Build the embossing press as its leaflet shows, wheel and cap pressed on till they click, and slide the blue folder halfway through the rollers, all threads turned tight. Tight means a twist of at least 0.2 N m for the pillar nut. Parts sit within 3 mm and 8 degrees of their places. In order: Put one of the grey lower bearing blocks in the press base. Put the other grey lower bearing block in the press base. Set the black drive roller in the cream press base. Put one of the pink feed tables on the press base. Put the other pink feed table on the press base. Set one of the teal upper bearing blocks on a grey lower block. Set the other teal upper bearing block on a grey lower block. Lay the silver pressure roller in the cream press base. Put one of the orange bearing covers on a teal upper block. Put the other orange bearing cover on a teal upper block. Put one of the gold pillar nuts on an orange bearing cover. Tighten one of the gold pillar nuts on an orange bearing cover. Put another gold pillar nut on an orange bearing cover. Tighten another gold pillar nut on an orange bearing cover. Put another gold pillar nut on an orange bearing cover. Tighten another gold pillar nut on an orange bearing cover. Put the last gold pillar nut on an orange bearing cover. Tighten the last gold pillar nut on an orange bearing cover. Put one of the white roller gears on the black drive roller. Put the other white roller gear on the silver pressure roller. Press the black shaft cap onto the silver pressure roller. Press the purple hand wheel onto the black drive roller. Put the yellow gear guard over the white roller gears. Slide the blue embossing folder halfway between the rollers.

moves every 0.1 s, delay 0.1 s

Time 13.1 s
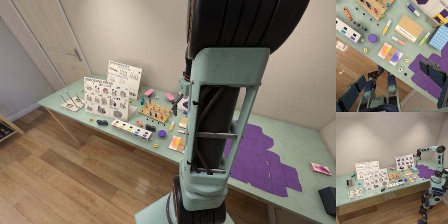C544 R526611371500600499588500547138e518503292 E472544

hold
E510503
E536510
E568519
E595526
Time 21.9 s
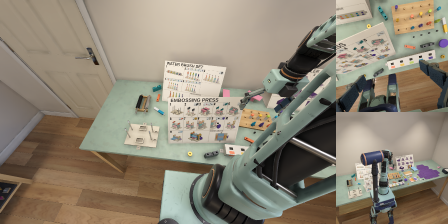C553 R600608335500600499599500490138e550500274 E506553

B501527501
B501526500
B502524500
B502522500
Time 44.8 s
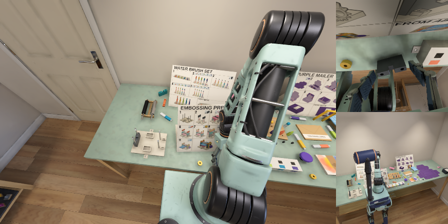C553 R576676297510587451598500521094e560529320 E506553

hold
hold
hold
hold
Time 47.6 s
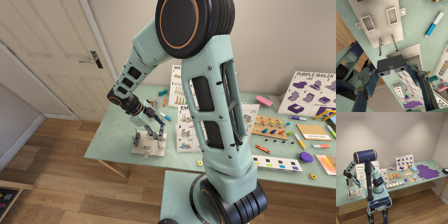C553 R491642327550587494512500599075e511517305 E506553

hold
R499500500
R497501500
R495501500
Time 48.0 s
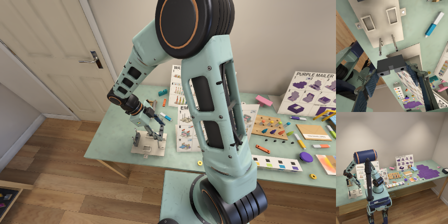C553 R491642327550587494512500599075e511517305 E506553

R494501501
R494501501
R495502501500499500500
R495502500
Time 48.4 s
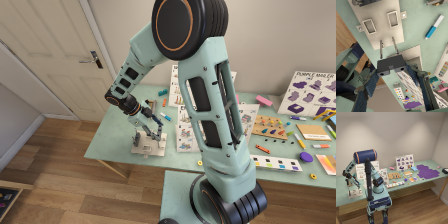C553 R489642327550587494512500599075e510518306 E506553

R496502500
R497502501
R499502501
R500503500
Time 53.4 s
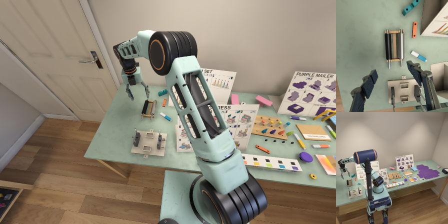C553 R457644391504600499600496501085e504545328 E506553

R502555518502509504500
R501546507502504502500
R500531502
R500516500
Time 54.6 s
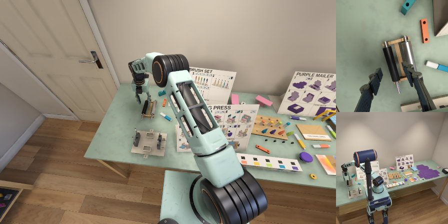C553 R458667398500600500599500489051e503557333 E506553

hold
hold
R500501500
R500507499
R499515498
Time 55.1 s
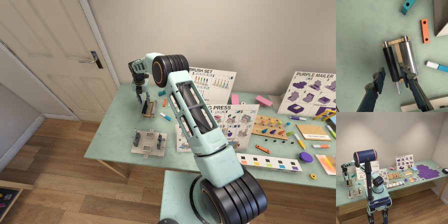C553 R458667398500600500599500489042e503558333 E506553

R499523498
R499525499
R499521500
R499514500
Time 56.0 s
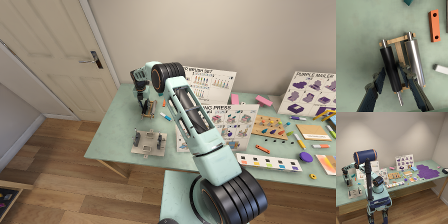C553 R458680397500600500599500489042e501565335 E506553

hold
R500500500500500500500
hold
hold
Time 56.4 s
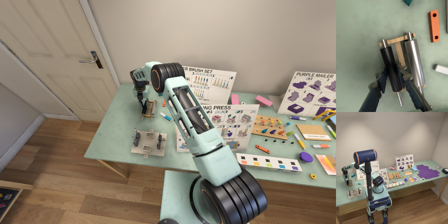C553 R458680397500600500599500489029e501565335 E506553

hold
R500498500
R500488500
R498475497500498500500
R491458487501490500500
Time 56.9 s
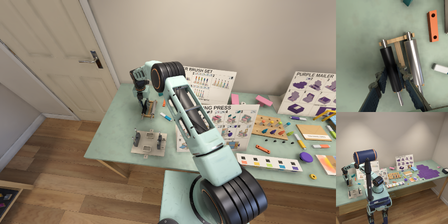C553 R458677397500600500599500489029e501564334 E506553

R483450473500481500500
R476454462500473500500
R472464454499467500500
R472473452499466499500e499474483
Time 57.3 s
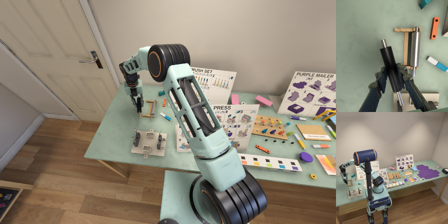C553 R450659384500600501598500522029e502547328 E506553

R471476452499466499500
R471478452499466500500
R471479451499465500500
R472480451499466500500
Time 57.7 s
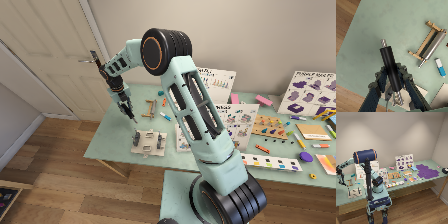C553 R438649363500600501573499568029e501537320 E506553

R472480452499467500500
R473481454499467500500
R475482457499470499500
R481486469500478500500
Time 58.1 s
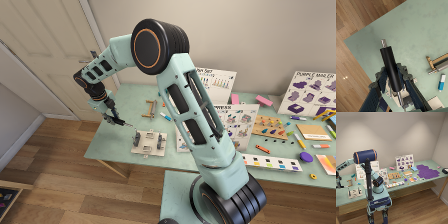C553 R426642342500600500531500595029e498531313 E506553

R487491479500485500500
R495495491500493500500
hold
hold
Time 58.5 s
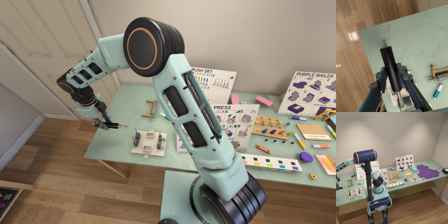C553 R421639335501600501512499599029e496530310 E506553

R501498500
hold
B500499500
B500495500
B500490500
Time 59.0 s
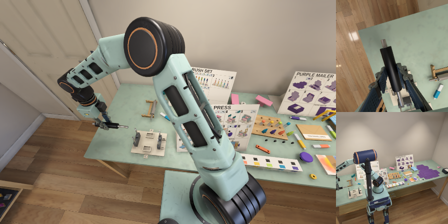C553 R421639335501600500512500599029e496530310 E506553

B500484500
B500479500
B500475500
B500471500
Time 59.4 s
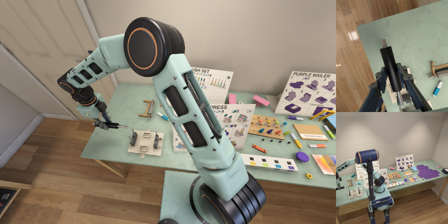C553 R421639335501600500512499599029e496530310 E506553

B500468500
B500466501
B500465501
B500465500
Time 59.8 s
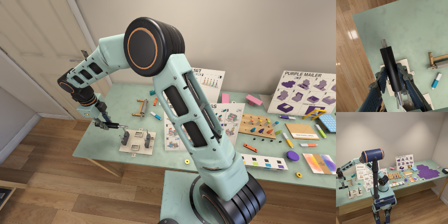C553 R421639335501600500512500599029e498530310 E506553

B500465500
B500466500
B499468500
B499470500
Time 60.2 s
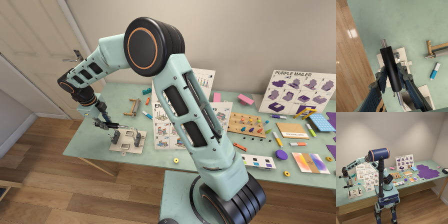C553 R421639335501600500512500599029e498530310 E506553

B500474500
B500478500
B500483500
B500487500
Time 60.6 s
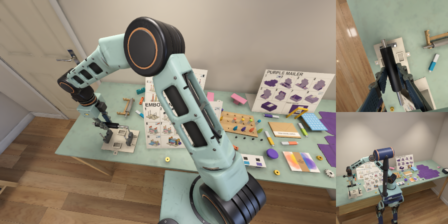C553 R421639335501600500512500599029e496530310 E506553

B500493500
hold
hold
hold
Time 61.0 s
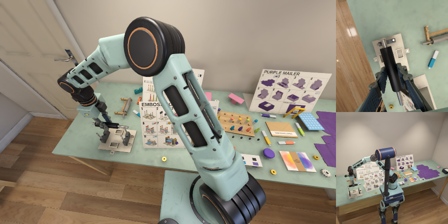C553 R421639335501600500512499599029e496530310 E506553

hold
R500505500
R500514500
R500527500
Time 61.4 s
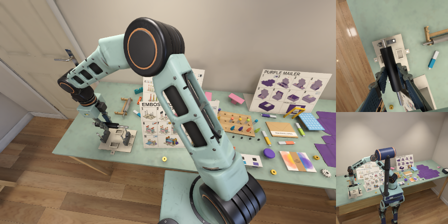C553 R421640335501600501512499599029e495530311 E506553

R500535500
R499537500500500501500
R499532501
R500523500
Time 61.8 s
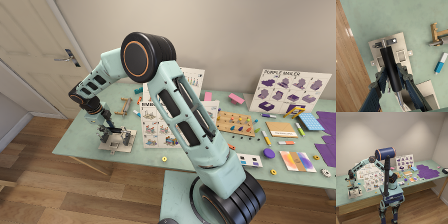C553 R421655335500600500512500599029e491537314 E506553

R501515500
R500506500
R500499500
hold
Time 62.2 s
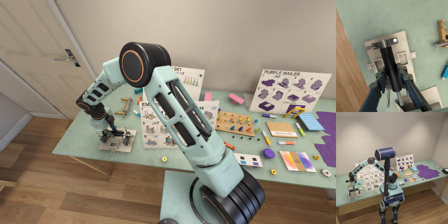C553 R421664335500600500512500599029e489541315 E506553

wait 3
R501499499
R501501499499500500500
R501502498
R500502499
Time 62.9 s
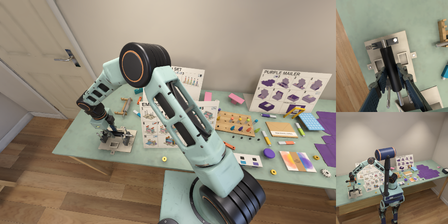C553 R421664335500600500512500599029e489542316 E506553

R500502499
R500502500
R500503500
R500503500
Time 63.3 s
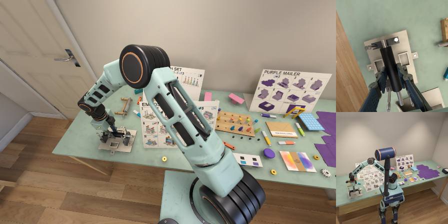C553 R421667335500600499512501599029e488543316 E506553

R500503500
R501503500
R501503499
R501503499
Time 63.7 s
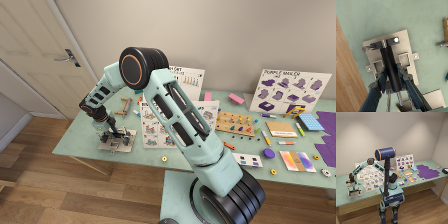C553 R421669335500600499512501599029e488544316 E506553

R500503500
R500503500
R500503500
hold
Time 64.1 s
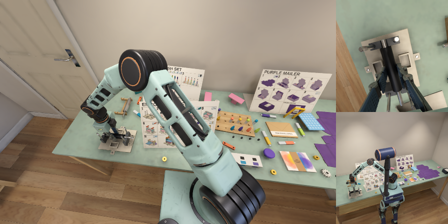C553 R421671335500600499512501599029e487546317 E506553

hold
hold
R500500499500500500510
R500500499
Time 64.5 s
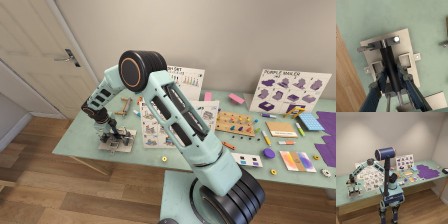C553 R421672335500600499512501599029e487546317 E506553

hold
hold
hold
hold
R500489500500500500540
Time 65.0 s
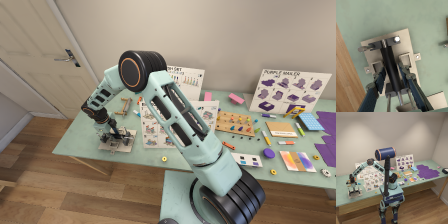C553 R420672335500600499512501599039e486546317 E506553

R500474500500500500540
R500457500500500500540
R501445501499500499540
R503436503499500499540
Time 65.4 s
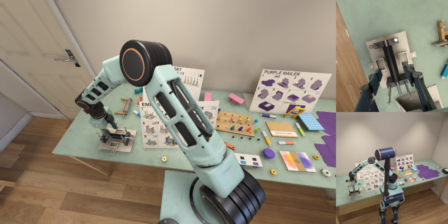C553 R421658335500600500512501599067e489540315 E506553

R507434504500500500540
R515436507500500500538
R524440512e530474491
R535449519499501499500e534477493
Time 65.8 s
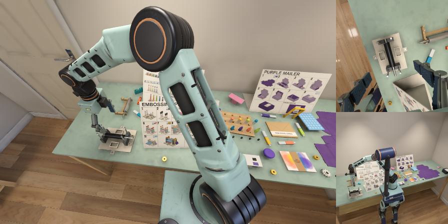C553 R427627338499600500512500599126e503523308 E506553

R546460524499502499500e536478493
R554476528
R558489530500502499500
R559497531
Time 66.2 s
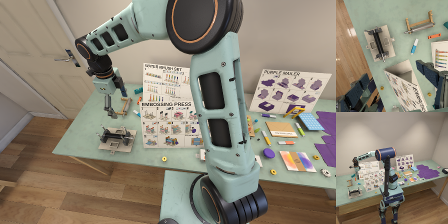C553 R446615348500600500514500599126e515516306 E506553

R560499531
R560500531500502499500
R561500531
R560500531500502499500
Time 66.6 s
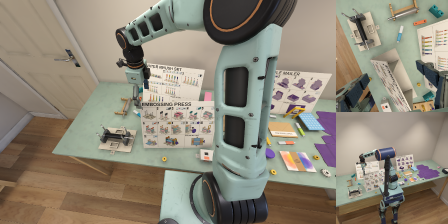C553 R472615362500600500516500599126e528512304 E506553

R560500531
R560500531500502500500
R561500531
R560499530500501499500
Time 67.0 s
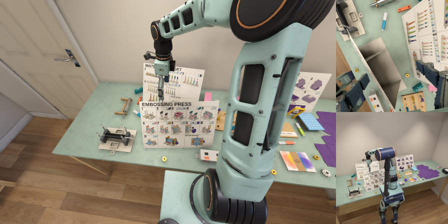C553 R502615377499600499519501598126e541513306 E506553

R559500530500502499500
R560500531
R560500531501501499500
R560500531501502499500
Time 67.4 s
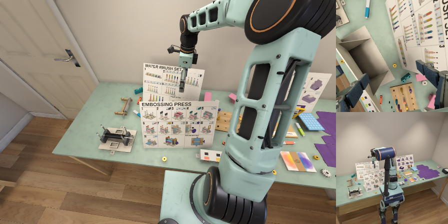C553 R525615389500600499520501598126e548516309 E506553

R559500531
R561501531501502499500e524523518
R560503530
R557511529
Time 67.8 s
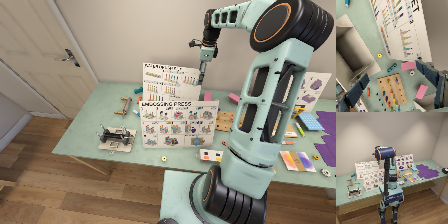C553 R555615405500600499523501597126e561528319 E506553

R553522528500501499500
R546538525500502499500
R536550519
R525559513
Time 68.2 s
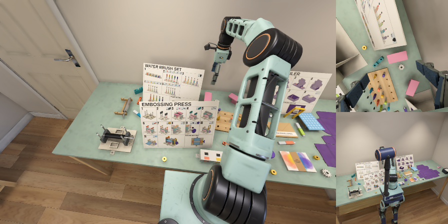C553 R574627414500600498525502597126e566541327 E506553

R515563509
R508563505
R503558503
R500545501
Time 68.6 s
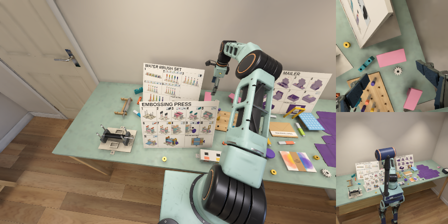C553 R580654418500600499525501597126e570558334 E506553

R499529500
R499513500
R499504500
R499500501
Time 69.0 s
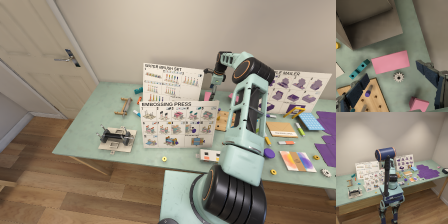C553 R580665418500600499525501597126e571564336 E506553

hold
R500502500
R499511499501501500500
R499520498
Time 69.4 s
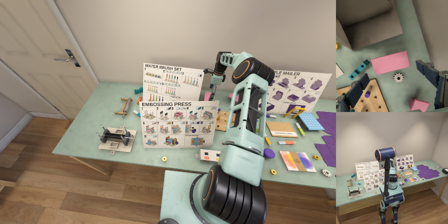C553 R580667418501600500526500597126e571565336 E506553

R500522499501501500500
R500519500
R500511500
hold
